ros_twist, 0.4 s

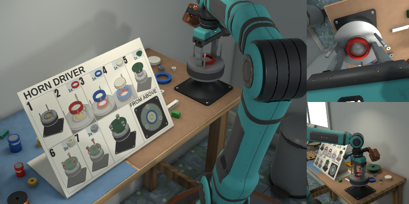R 372 -188 130, 0 0 -100, -16 99 0, 72. Base. Camera -501 712 818, 65 -50 -58, -61 -79 0

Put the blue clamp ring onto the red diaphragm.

twist: {linear: {x: 0.001, y: 0.001, z: 0.072}, angular: {x: 0.00, y: 0.00, z: 0.00}}
gripper: {position: 0.072}
cmd_vel: {linear: {x: 0.000, y: 0.000}, angular: {z: 0.000}}
